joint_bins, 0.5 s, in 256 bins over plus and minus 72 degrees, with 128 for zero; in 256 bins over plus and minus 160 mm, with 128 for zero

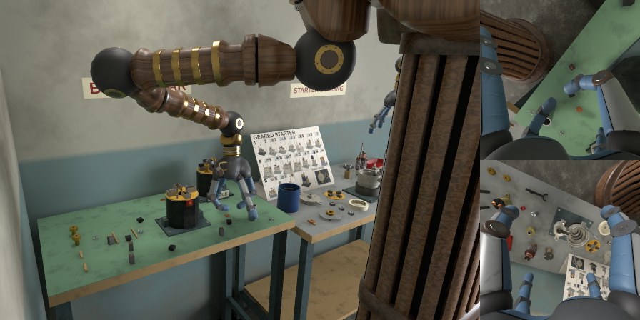R joints 107 67 -77 121 75 -112 -56, 389 -636 1060, 0 0 -100, 44 90 0, 195, tips 0 -110 179, 109 0 179, 0 109 179, -109 0 179. L joints 51 87 -121 128 78 -74 -20, 423 213 877, -19 7 -98, 17 99 4, 28, tips 0 24 163, 144 0 160, 0 -23 162, -146 0 157. Torso joints 387. Base. Camera -393 791 1373, 77 -56 -31, -58 -81 3

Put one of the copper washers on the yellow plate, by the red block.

128 128 128 128 128 128 128 255 128 128 128 128 128 128 128 128 128 128 128 128 125 120 135 117 113 131 176 37 128 128 128 128 128 128 128 128 128 128 128 128 129 128 128 128
